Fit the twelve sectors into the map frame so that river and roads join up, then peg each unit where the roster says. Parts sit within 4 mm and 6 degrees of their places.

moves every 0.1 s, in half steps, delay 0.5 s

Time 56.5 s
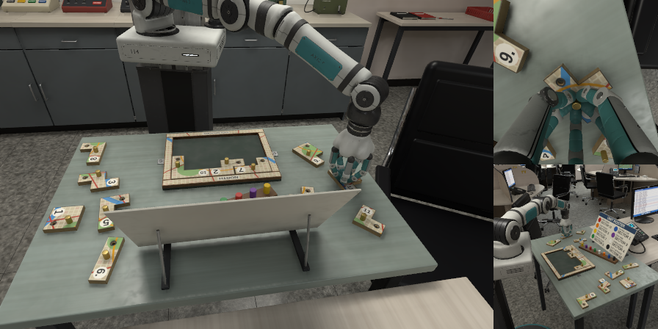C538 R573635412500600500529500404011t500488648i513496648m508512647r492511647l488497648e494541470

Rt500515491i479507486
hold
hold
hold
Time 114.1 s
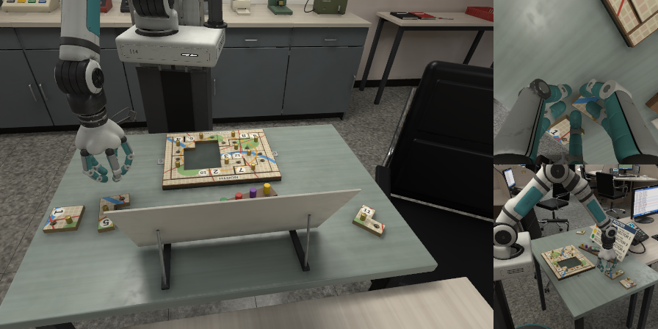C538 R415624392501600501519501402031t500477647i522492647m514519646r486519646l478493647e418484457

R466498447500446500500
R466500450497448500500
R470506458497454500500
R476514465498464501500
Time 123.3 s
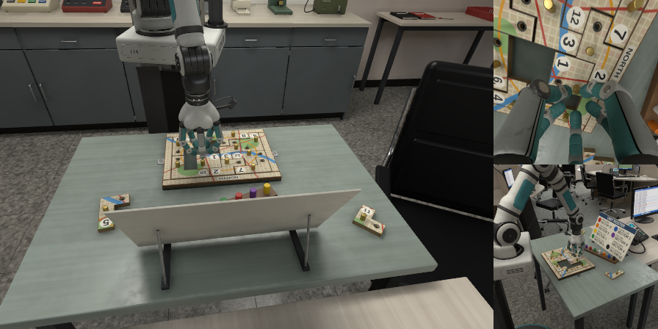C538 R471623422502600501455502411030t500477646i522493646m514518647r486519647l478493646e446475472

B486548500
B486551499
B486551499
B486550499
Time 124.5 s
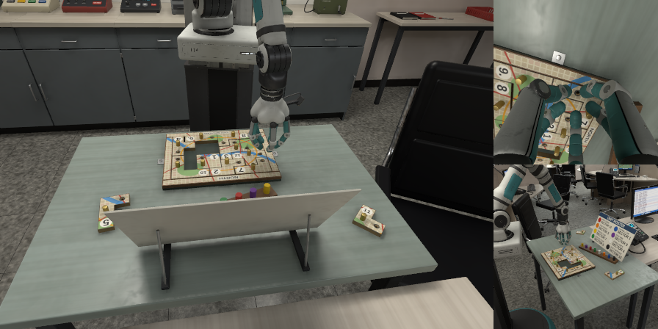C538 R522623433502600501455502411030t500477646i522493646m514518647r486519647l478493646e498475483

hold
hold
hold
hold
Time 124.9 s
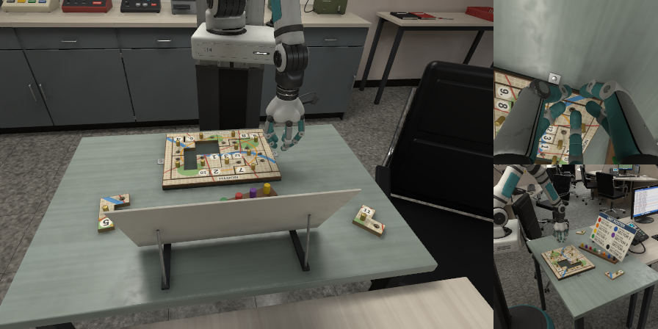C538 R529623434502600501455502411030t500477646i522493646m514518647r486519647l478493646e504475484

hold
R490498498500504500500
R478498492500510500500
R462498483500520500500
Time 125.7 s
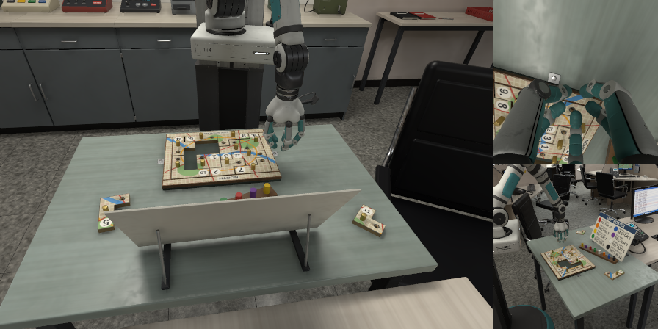C538 R527623433502600501453502412030t500477646i522493646m514518647r486519647l478493646e503475484

R395500447500558500500
R392500447498560501500
R392498447498562501500
R392498447500560503500
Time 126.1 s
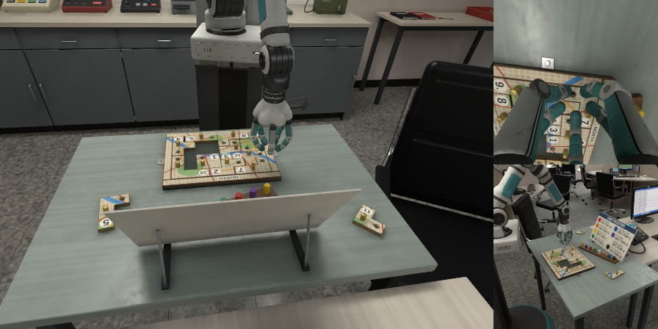C538 R512623425502600501429502430030t500477646i522493646m514518647r486519647l478493646e496476480

R392500447500560503500
R392500447500560503500
R394498446498560501500
R394498446498560501500
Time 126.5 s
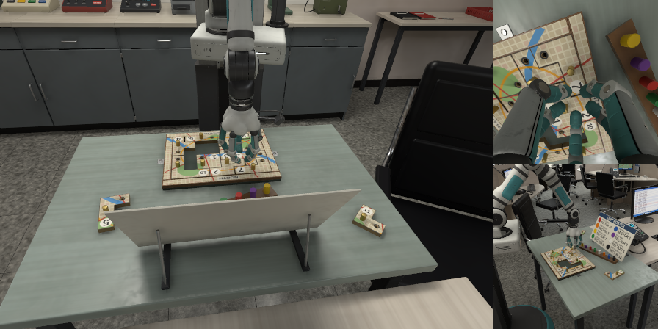C538 R490623414503600500405502468030t500477646i522493646m514518647r486519647l478493646e484479475

R392500447501562502500
R392500447501562502500
R392500447500560503500
R394500446498560501500
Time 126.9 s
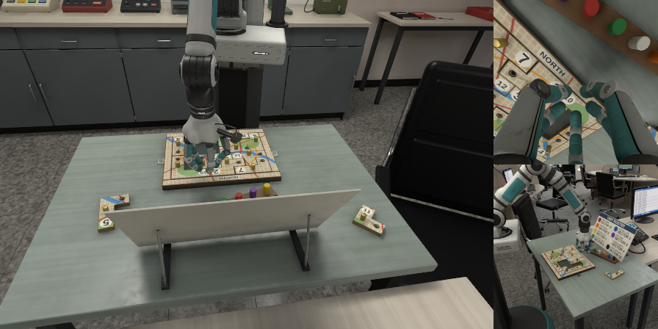C538 R470623403501600500400502506030t500477646i522493646m514518647r486519647l478493646e474485470

R395498447498558501500
R405498452500554500500
R418500459501548502500
R437508469500536503500
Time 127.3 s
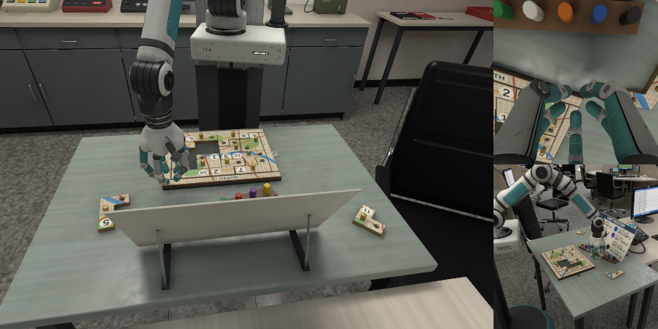C538 R447624391501600500414501550030t500477646i522493646m514518647r486519647l478493646e463494464

R454514479498526501500
R471516488498516501500
R486516493498508501500
R496510498
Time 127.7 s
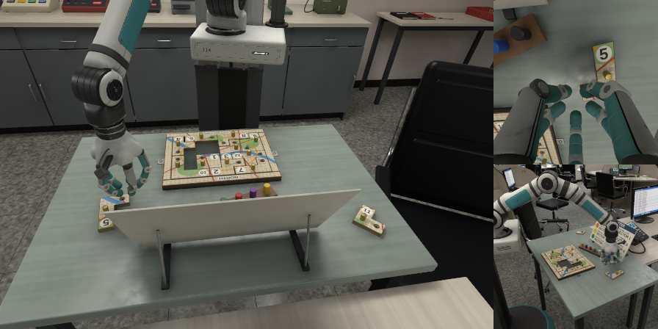C538 R426624380501600500442501581030t500477646i522493646m514518647r486519647l478493646e453506459

hold
R501498502500500500500
R501498502
hold
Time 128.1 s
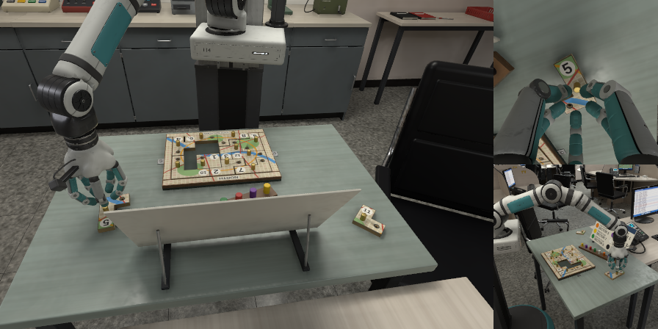C538 R417627375500600500457500590030t500477646i522493646m514518647r486519647l478493646e450514457

hold
hold
hold
R501498502
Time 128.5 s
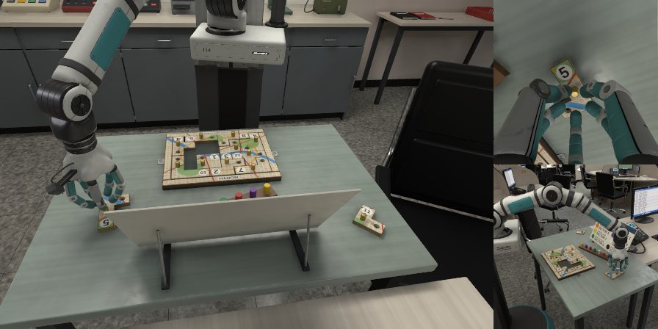C538 R416628375500600500457500590030t500477646i522493646m514518647r486519647l478493646e450515457

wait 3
R501514502t500503500i497501500m498498500r502497500l502501500
R501530502t500505500i495501500m497496500r503496500l504501500
R501534502r503496500
R501524502t500505500i495501500m497496500r503496500l504501500
R501512504t500505500i495502500m497496500r503496500l504501500
R500502503t500505500i495502500m497496500r503495500l504501500
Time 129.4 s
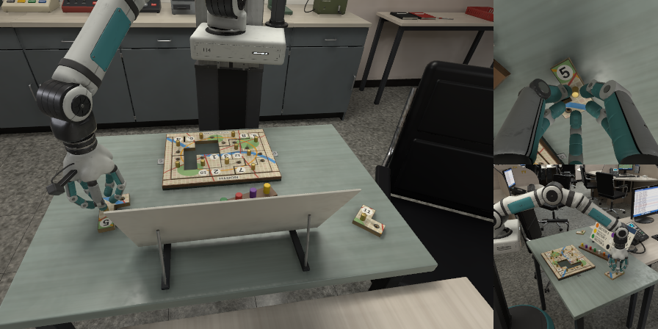C538 R417629375500600500457500590030t500478646i521493646m514518647r486519647l478493646e450515457

Rt500505500i495502500m497496500r503495500l504502500
Rt500505500i495502500m497496500r503495500l504502500
Rt500502500i494502499m496495499r504495499l504502500
Rt500500499i499500499m499499499r501499499l505501500
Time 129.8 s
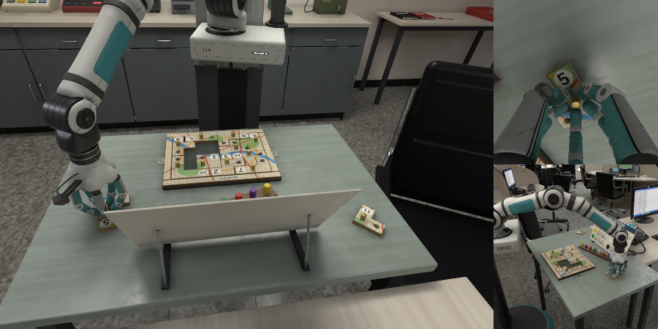C538 R417635375500600500457500590018t500484647i516495647m510514647r490514647l482494646e449519456

Rl505501500
Rt500505498i493502497m496495497r505494497l504501498
Rt500511495i485505492m491488492r509487492l511504492
Rt500513493i481506489m489485489r511484489l514505489
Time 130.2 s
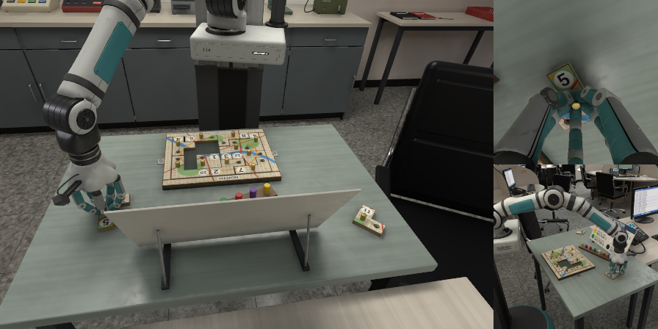C538 R417635375500600500457500590010t500488648i512496648m508511648r492511648l487496647e449519456

R501496502t500512493m489485490r511485489l514505490
R501478502m490486490
R500460503
R504448507
R513448518500502500500
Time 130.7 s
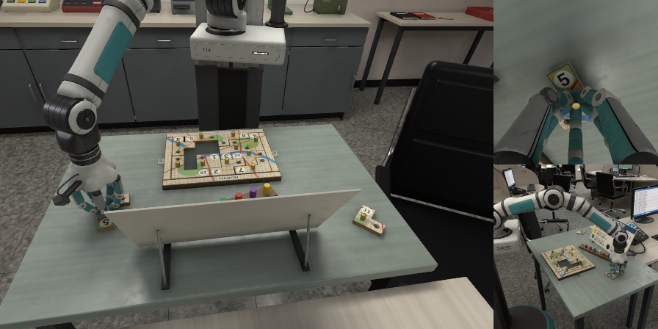C538 R417635375500600500457500590008t500488647i511496647m507510647r492509648l488496646e449519456

R523456530t500512493i483506489m490485489r512485488l515505491
R535470544500504500500t500514492i481507487m489483488r513483487l517506489
R548484559500506500500t500515491i479508485m487482486r515482485l518506487
R557492570500506500500t500516491i478508485m487481485r515481484l519507487
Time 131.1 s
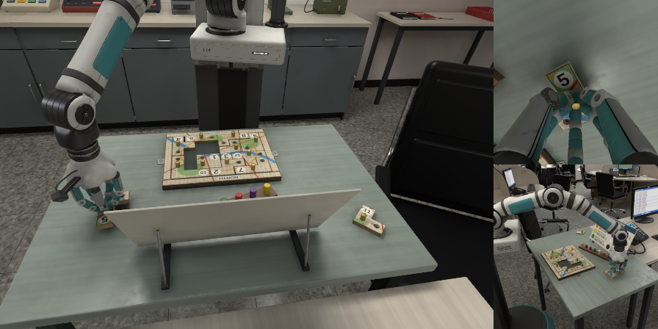C538 R417630375500600500457500590008t500489647i511496647m507510647r492509648l489496646e450514457

R563498581502506499500t500513492i481507487m489484488r513483487l516506489
R568498587502506499500t500512493i483506489m490485489r512485488l514505491
R569498588500506500500
R569498588500506500500t500513492i481507487m489483487r514483486l516506489
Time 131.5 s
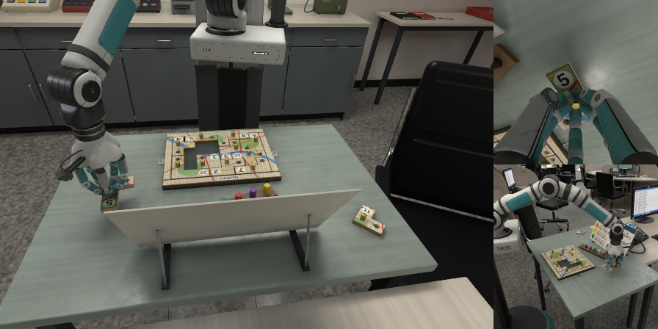C538 R423622382500600499459501591007t500489647i511496647m507509647r493509648l489496646e454500463

R569498588502508499500t500512493i483506489m490485489r512485488l514505491
R568498587502508499500
R561498579502506499500t500511494i484506490m491486490r512486489
R552500568502504499500t500512493i483506489m490485489r512485488
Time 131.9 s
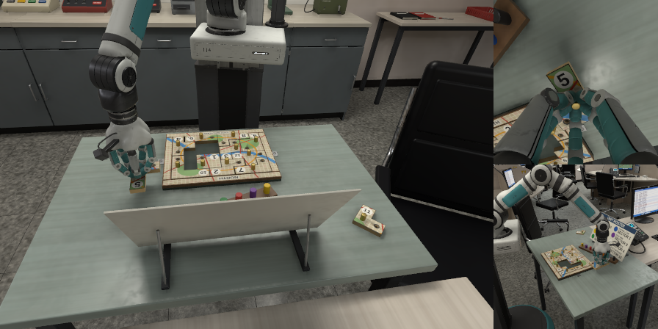C538 R436622399500600499463501593007t500489647i511497647m507510647r493509648l489496646e460487470

R541506555502504499500
R529514541t500513492i481507487m489483487r514483486l516506489
R518526524500502500500t500515491i479508486m487482486r515482485l518506488
R509532514t500513492i481507487m489483487r514483486l516506489
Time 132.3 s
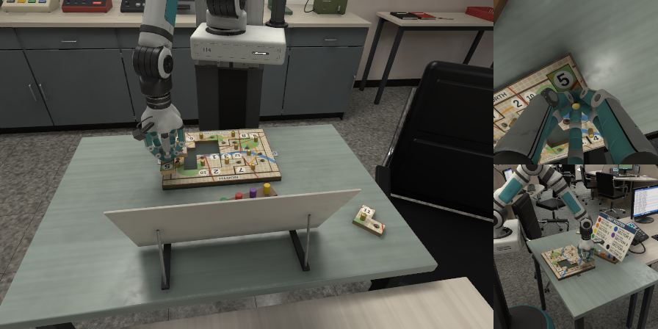C538 R451622418500600499469501595007t500489647i511497647m507510647r493509648l489497646e467477479

R502522506t500511494i484506490m491486490r512486489l513505492
hold
hold
hold
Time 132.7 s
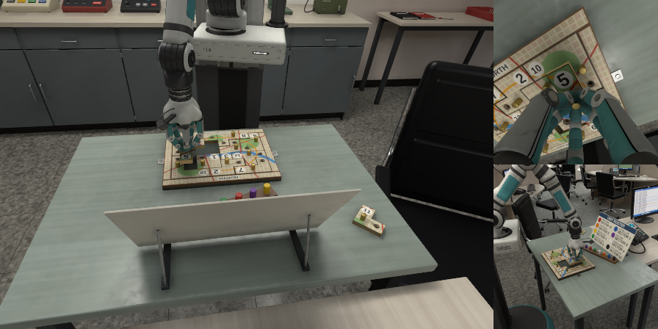C538 R459624428500600500471500596007t500489647i511497647m507509647r493509647l489497646e470475480

R500500503503498500500
R500502503504496502500
R498502501503496503500
R498502501
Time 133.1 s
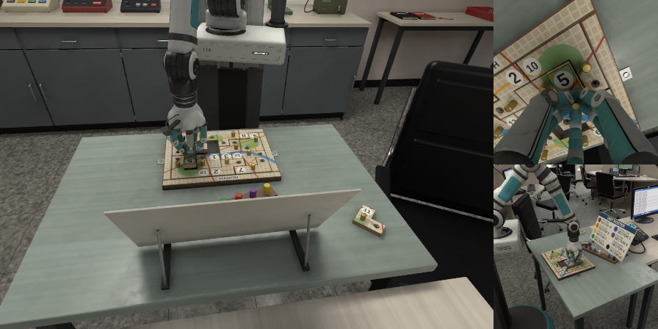C538 R460629429500600500471500596008t500489647i511497647m507509647r493510648l489496646e470477478

R500506503
R500512503
R498514501
R498514501
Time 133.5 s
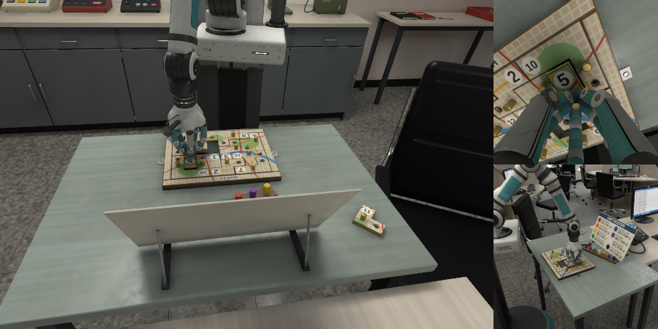C538 R460629429499600501470498595008t500489647i511497647m507509647r493510648l489496646e470478477

R498508501
R499504498
hold
hold
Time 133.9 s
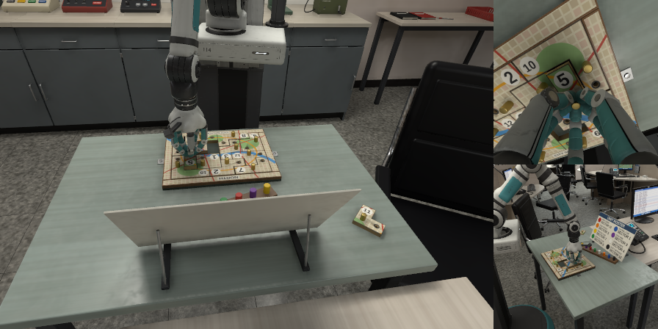C538 R460631429498600502469498595008t500489647i511497647m507509647r493510648l489496646e470479476

hold
R498500501t500506497i492503495m495493495r506493495l507502496
R498502501t500501500i499500500m500499500r500499500l501500500
Rt500499500i501500500m500501500r500501500l499500500
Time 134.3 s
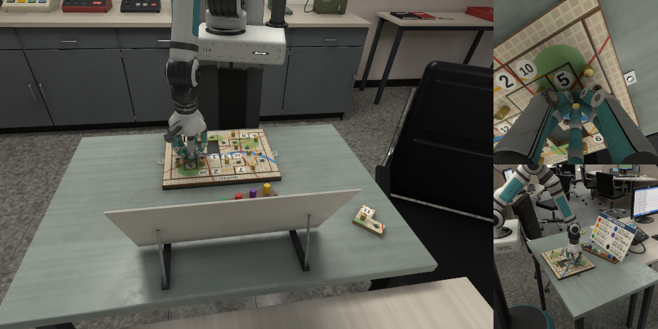C538 R460633429498600502469498595008t500489647i511497647m507510647r493510648l489497646e470480474

hold
R498500501t500499499i501500499m500500499r500500499l499500499
R498496501t500499499m501500499r500501499
R498494501t500495499i505498499m503504499r497504499l495498499
R500488503t500492500i508497500m505507499r495507499l492497500
R500470503t500491500i509497500m506508500r494508499l491497501
R501454502m504505500r496505500l494498501
R507456499500492500500r499502500l498499501
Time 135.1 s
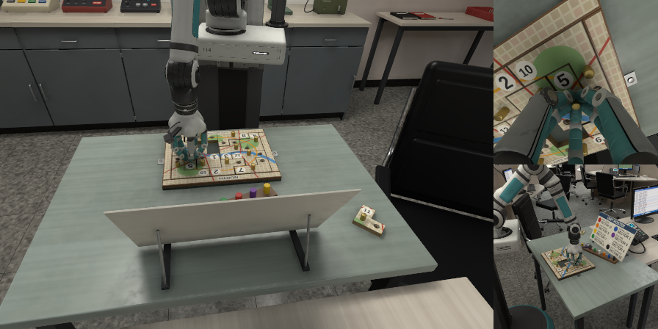C538 R460633429498600502469498595012t500487647i513496647m508512647r491512648l486496646e470480474

R518472493500482500500
R534486484500466500500
R550494476500450500500
R566498470499436498500
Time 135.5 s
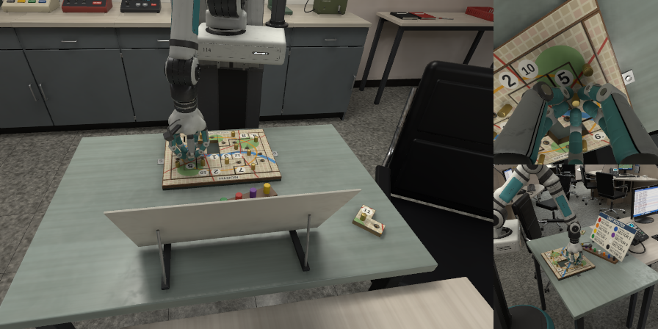C538 R460629429498600501469498595028t500479646i520494647m513518646r487518646l479494646e470477478

R575500468499426498500
R578498465500424500500
R578498465502424499500
R577498464500424497500
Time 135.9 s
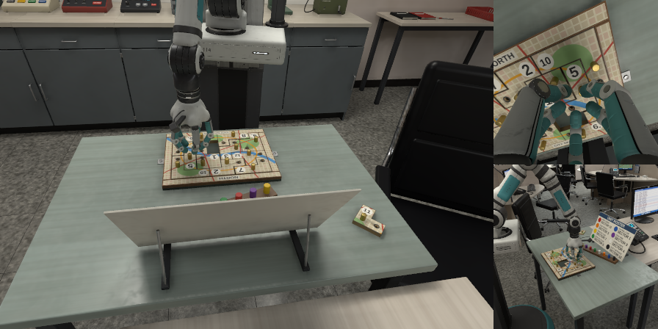C538 R465624426498600501452498588031t500477646i522493647m514519646r486519647l478493647e475475479

R577498464499424498500
R577498467499424498500
R578498465500424497500
R577498464500424497500
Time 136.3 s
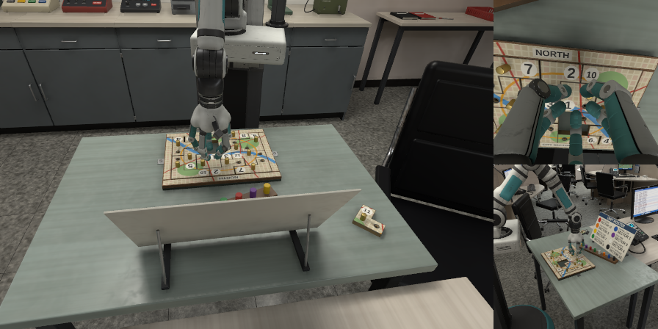C538 R482624419497600500414498551031t500477646i522493647m514519646r487519647l478493647e483478476

R577498464499424498500
R575498465499422498500
R575498465502422499500
R577498464502424499500
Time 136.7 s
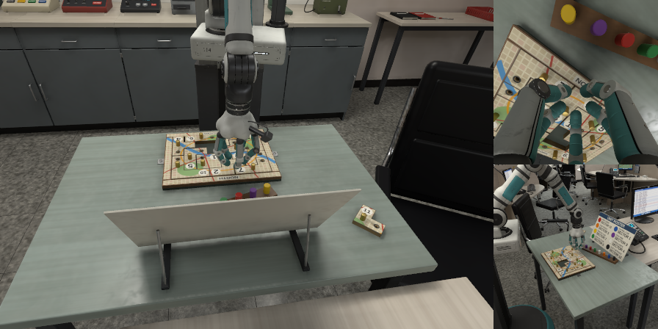C538 R499624411498600499400498496031t500477646i522493647m514519646r487519647l478493647e491481473

R577498464499424498500
R577498467499424498500
R577496467500424500500
R577498464500422500500
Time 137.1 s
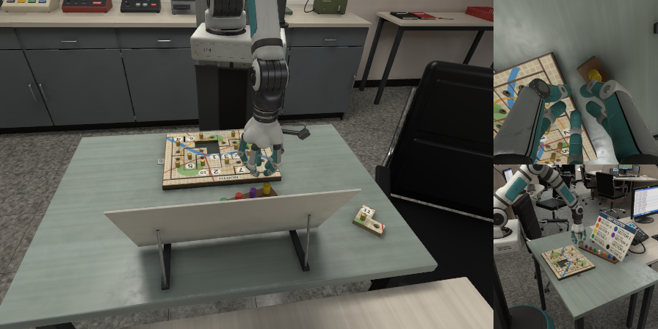C538 R516624403499600499418499442031t500477646i522493647m514519646r487519647l478493647e499487470

R577498464499422498500
R577498464500424497500
R578496465500424500500
R575498465500424500500
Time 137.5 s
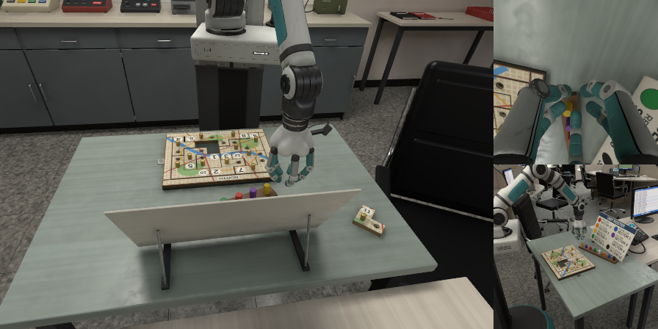C538 R533624395500600499462499407031t500477646i522493647m514519646r487519647l478493647e507494466

R577498467500424500500
R577498464499424498500
R575498465499426498500
R561506472500438500500
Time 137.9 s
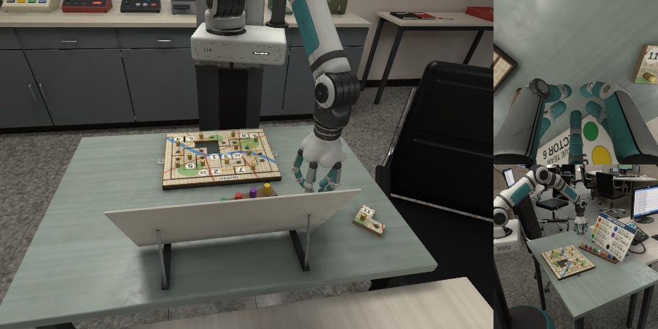C538 R550624387500600500519500402031t500477646i522493647m514519646r487519647l478493647e515505463

R547514481500452500500
R528516490499470498500
R513516497499484498500
R504508499
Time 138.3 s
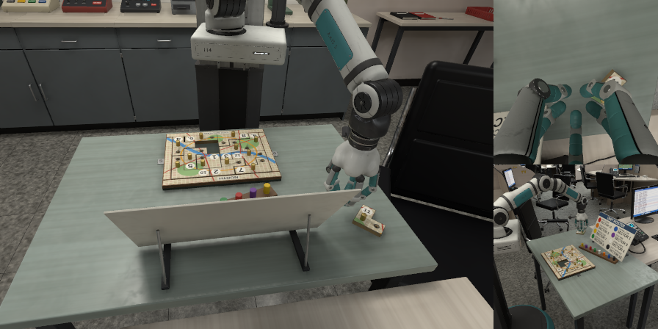C538 R567624379500600500569500427031t500477646i522493647m514519646r487519647l478493647e523521460

hold
hold
hold
hold
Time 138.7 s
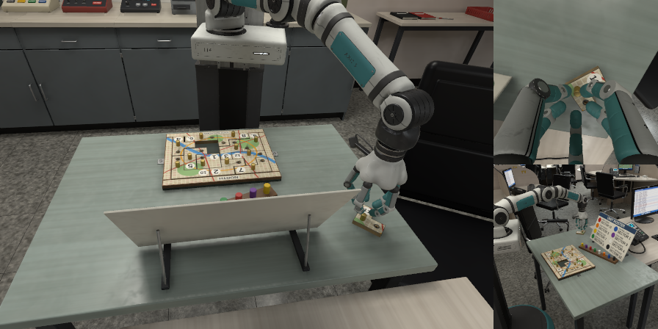C538 R576627375500600500588500452031t500477646i522493647m514519646r487519647l478493647e526534459

hold
R494496502
hold
hold
hold
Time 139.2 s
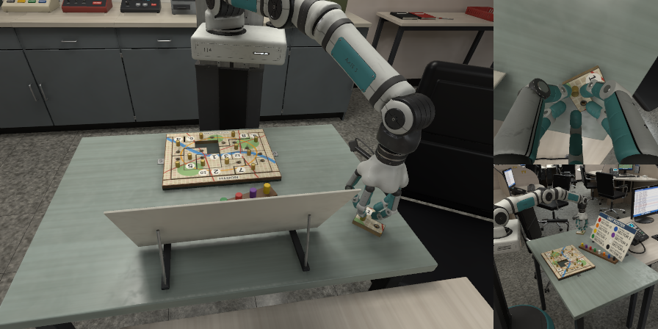C538 R576628375500600500588500453031t500477646i522493647m514519646r487519647l478493647e526536459

R497514503t500501500i498500500m499499500r501499500l502501500
R497530503t500505500i495502500m497496500r503496500l505502500
R497534503l505502500
R498524504t500505500i495502500m497496500r503496500l506502500
R498512504t500505500i494502500m497496500r503495500l506502500
